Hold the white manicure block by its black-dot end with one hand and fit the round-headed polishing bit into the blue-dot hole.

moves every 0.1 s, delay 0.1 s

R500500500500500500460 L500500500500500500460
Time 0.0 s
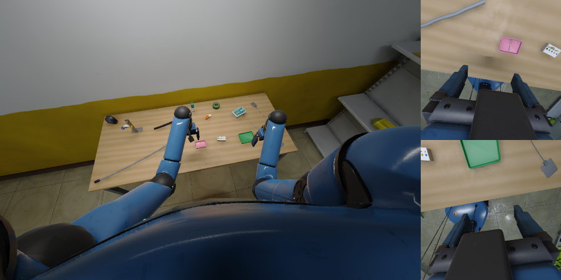C561 R577681342500600500598500519094e557648269 L470681350500600500598500519094e454639273

R496501505499500500460 L498499502500502499500
R489503514498500501460 L495498505500506498500
R482504523498499501500 L492498508501509497500
R475505529497499501460 L490498511501512496500
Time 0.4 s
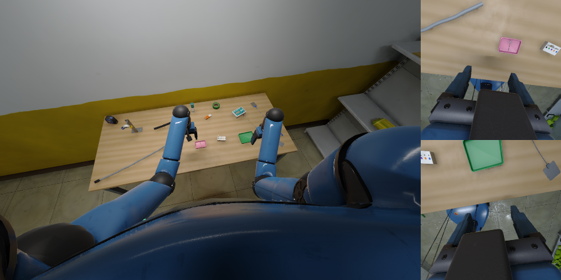C561 R574682347499600498598501519074e557647272 L469681351502600500599498513073e454638274

R469505532496499501460 L488498513501514495500
R463505533496499502465 L486497515502516494500
R459503531496499501500 L485496515503517494500
R457501529495499501500 L485496515503517495500
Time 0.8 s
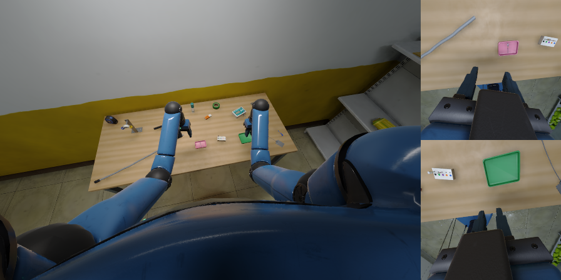C561 R559685361498600492598504520018e555643285 L463680357510599501599490490054e450636277

R455499525495499500500 L485496515504516495500
R453498522496499500500 L485496516505516494500
R451496518496499500500 L485496516505516494500
R450494515495499499500 L485496517506516494500
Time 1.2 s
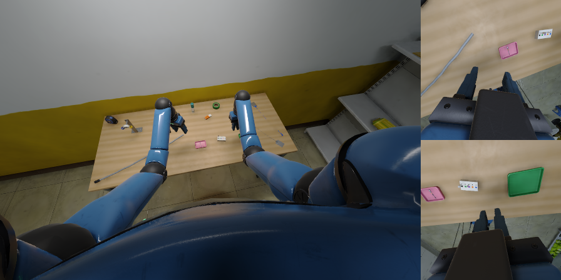C561 R539685372498599484597505522018e548635300 L457678364520598503592483465054e446633282

R449493511496499499500 L484496517507516495500
R449493507496499499500 L484495516507516495500
R449491503496499498500 L484495516508515495500
R449489499496499498500 L484496517509515496500
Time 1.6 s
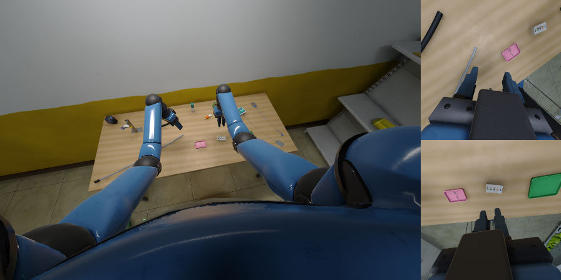C561 R517682376501597476597505523018e537624311 L450676372529595507579480442054e441629288

R450488495496499498500 L484495518510515496500
R452488492496499498500 L484495518510514496500
R456488490496499497500 L484495517510514497500
R463489489497499497500 L484495517511513497500
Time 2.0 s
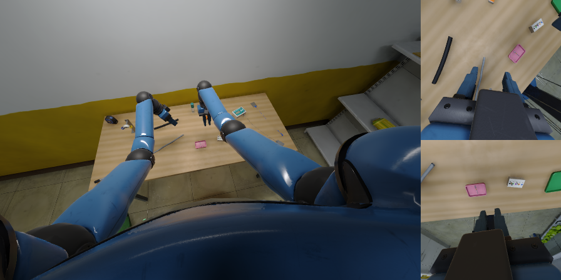C561 R495677374505595470597502524018e524613318 L443675380538592513562486423054e435624293

R472491490498499498500 L485496516511512497500
R480493491498500499500 L487497514510510498500
R488495495 L490496511508507499500
R495498498 L493497508506505500500
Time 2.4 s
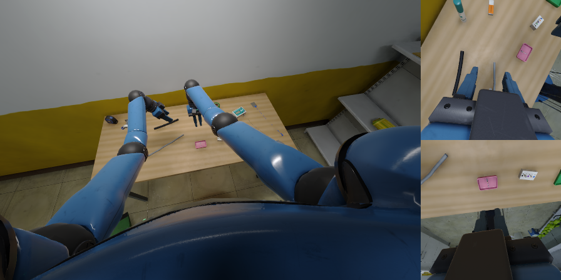C561 R483674370509594467597500525018e515604320 L437673387544588520547496412054e430618297

L496498505504503500500
hold
L500499500500500500500
L500500499
hold
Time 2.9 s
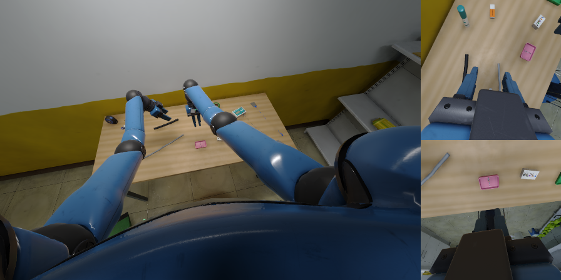C561 R482673370508594467597500525018e514603320 L435673389545587522544500410054e428616298

R501502500 L500502500
R501507500e500508500 L500507500e500507500
R500513500e500516499 L500513500e500515500
R500520499e500520500 L500519500e500520500
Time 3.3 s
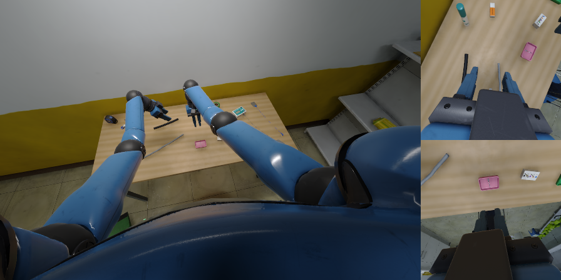C561 R483674370508594467597500525018e514602320 L435673389545587522544500410054e428615299

R500524500e499517501 L500524500e500519501
R500524500e499516502 L500525500e500519501
R500521500e499518501 L500520500e500519500
R500519500e500519500 L500518500e500520500
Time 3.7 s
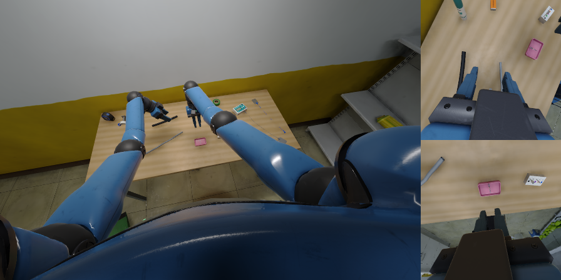C561 R483675370508594467597500525018e514601320 L435675389545587522544500410054e428614298

R500519500e500520500 L500519499e500520500
R500519500e500520500 L500519499e500520500
R500519500e500520500 L500519500e500520500
R500519500e500521500 L500520500e500520500
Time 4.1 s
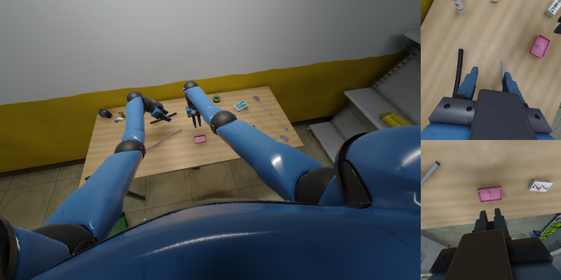C561 R483675370508594467597500525018e514602320 L435674389545587522544500410054e428616298

R500519500e500521499 L500519500e500520500
R500519499e500521499 L500518500e500520500
R500518499e500521499 L500518500e500520500
R500515499e500523499 L500515499e500521500
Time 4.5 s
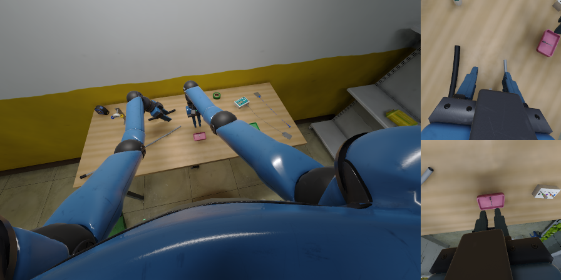C561 R483675370508594467597500525018e514601320 L435674389545587522544500410054e428614298

R500509500e501519498 L500509499e500517499
hold
hold
R501500499
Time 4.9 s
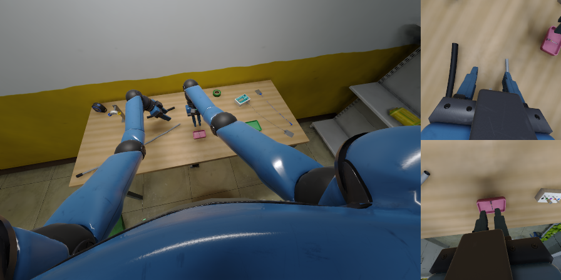C561 R482673370508594467597500525018e514604319 L435672388545587522544500410054e428616298

hold
hold
R502511491
R505523483500499500500
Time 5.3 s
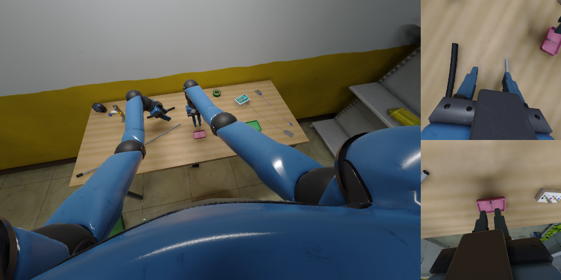C561 R483674370508594467597500525018e514604320 L435673389545587522544500410054e428616298

R505527485
R502523491
R501519495
R501514497
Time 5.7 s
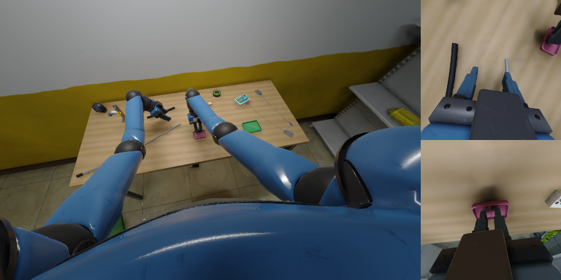C561 R484685364509594467597500526018e516612315 L435672389545587522544500410054e428616298

R500507499
hold
hold
R500501499500500500483
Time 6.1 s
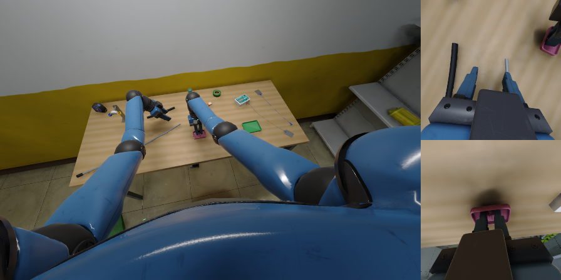C561 R484687364509594467597500526018e516612315 L435673389545587522544500410054e428616298

hold
hold
hold
hold
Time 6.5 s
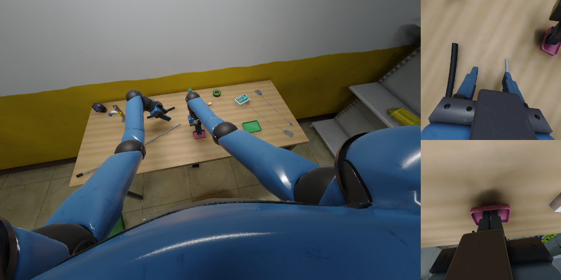C561 R484687364509594467597500526004e516612315 L435673389545587522544500410054e428616298

hold
hold
hold
R502492500
R503483501501500501500
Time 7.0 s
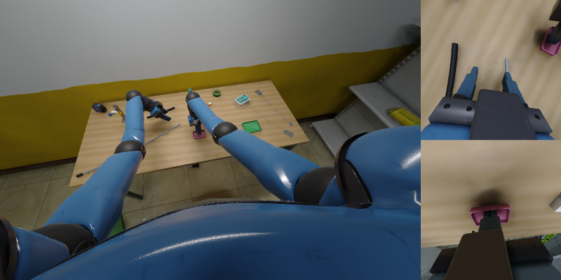C561 R485686364509594467597500526003e516613314 L435673388545587522544500410054e428616298

R506481501504499506500
R509482501507499510500 L501499500
R513484501509498512500
R515485501511498513500
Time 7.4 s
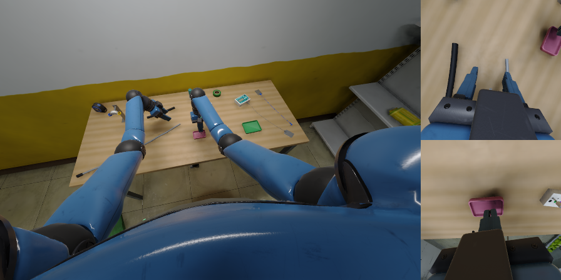C561 R488678364497597477596510528003e524625306 L435673389545587522544500410054e428616298

R516487502512498513500
R516488502513498513500
R516490502514499512500 L510500498500502500500
R516491503514499511500 L523500495500504500500
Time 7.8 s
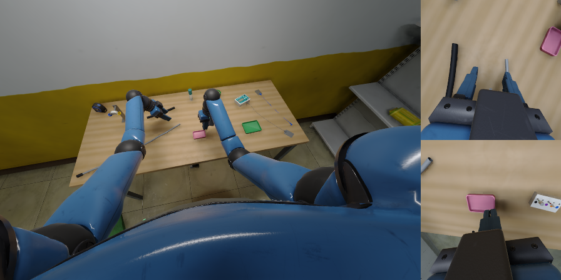C561 R495673365478598497592521533003e535636295 L437673388545586521543500410054e429616298

R517492503515499510500 L535500493500506500500
R517493503516499510500 L543500492500508500500
R517494503516500509500 L550500491500509500500
R517495504516500508500 L553500490500510500500
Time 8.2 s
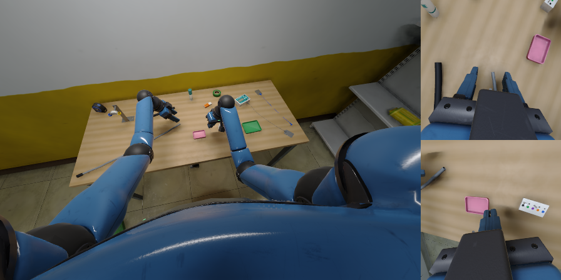C561 R502670366466592516588526539003e541642286 L452673385547587517534500406054e435619296

R517495504517500507500 L554499490500510500500
R518495503517501506500 L554500490500510500500
R518496503517502505500 L554500490500510500500
R518496503518502505500 L553499490500510500500
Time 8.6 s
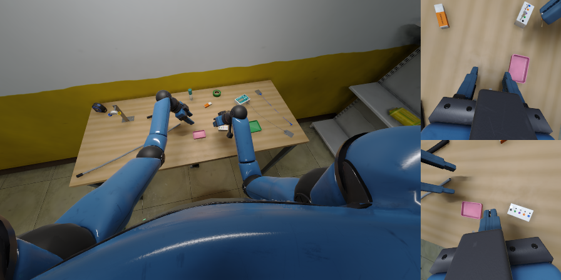C561 R510668368457582539586524545003e547647273 L476673381549587510519500402054e445622295

R518496503518503504500 L553499490500510499500
R519497503518504503500 L553500490500509499500
R519497503518504503500 L548500491500509500500
R519496502518504502500 L542500492500508500500
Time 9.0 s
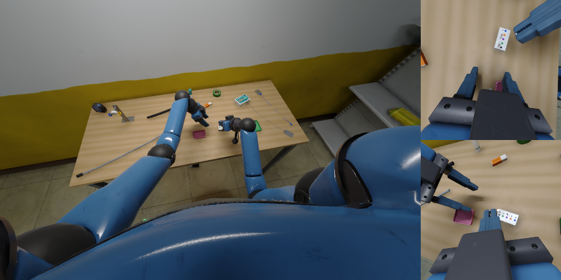C561 R519666370456563564587515546003e551650255 L502673376550587501503500400054e458619296

R518496502517505501500 L533499494500506500500
R517497502516505501500 L525500494500504500500
R516497502514505500500 L514499497500503499500
R513498501512505500500 L505500499
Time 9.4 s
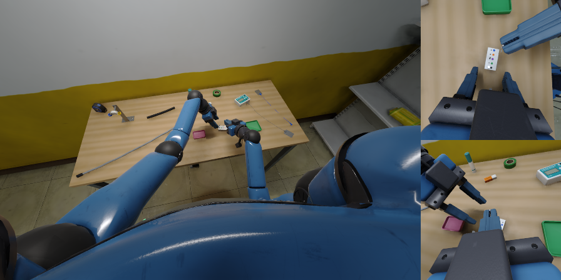C561 R526665370459547578590506543003e551650247 L513673373550587498496500400054e463617297

R510498501509504500500 L500499501500500500500
R508499501507503500500 L499500500
R505499500
hold
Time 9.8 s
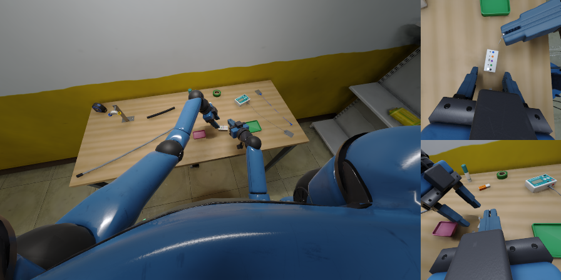C561 R530664371464536586592500538003e551650241 L513673373550587497495500400054e464616298

hold
L503511500
R499501501 L505522500500499500500
R496506504501500499500 L506524500
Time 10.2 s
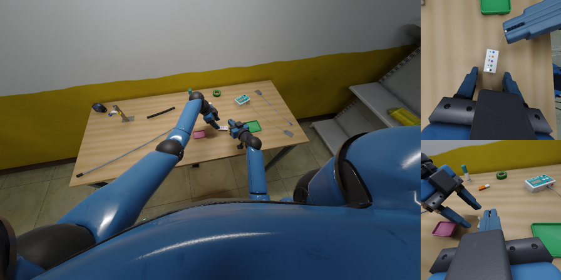C561 R530664371464536586592500538003e551650241 L514676374550587497496500400054e464615298

R494511505 L506522500
R496512503500501500500 L505518500
R499510501 L504513501
R500506500 L502507500
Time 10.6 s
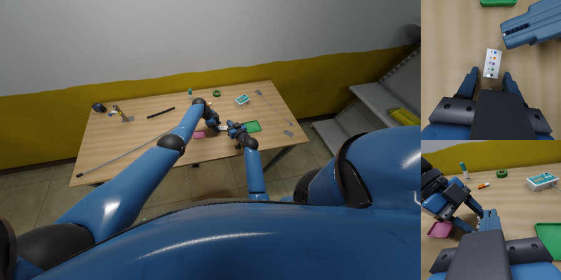C561 R529668372465536587593499538003e551650242 L517686373550587498496499400054e466611301

hold
hold
L500499500500500500460
L500499500500500499460
L500499500501500499460
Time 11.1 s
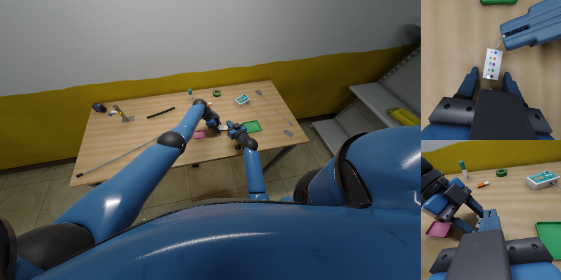C561 R529669372465536587593499538003e551650242 L517687374550587498496500400054e467609303

hold
L500500500
L500500500500500500460
hold
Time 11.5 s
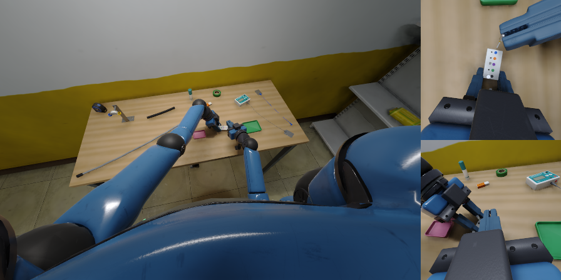C561 R529669372465536587593499538003e551650242 L517687374551586499496501400031e466610302

hold
L500498500
L500491500
L500484500
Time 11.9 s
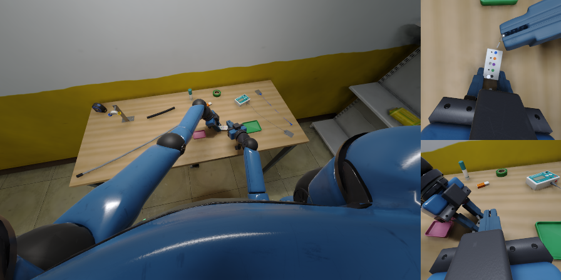C561 R529669372465536587593499538003e551650242 L517686374550586499496500400031e466610302

L500483499
L500486499
L500492500
L500497500
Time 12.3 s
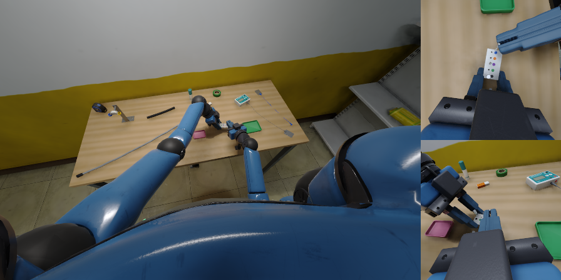C561 R529669372465536587593499538003e551650242 L517680374550586499496501400031e466614299

hold
hold
R500500502
R500501504
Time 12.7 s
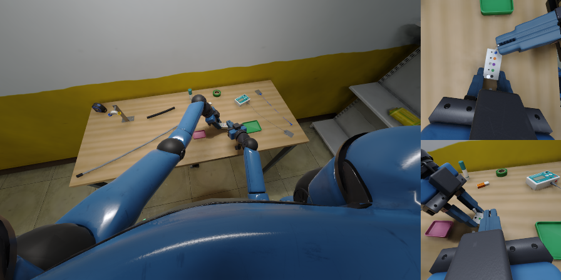C561 R529669373465536586593499538003e551650242 L517679374550586498496500400031e466614299

R500501504
R500502502
R500504500
R500504499
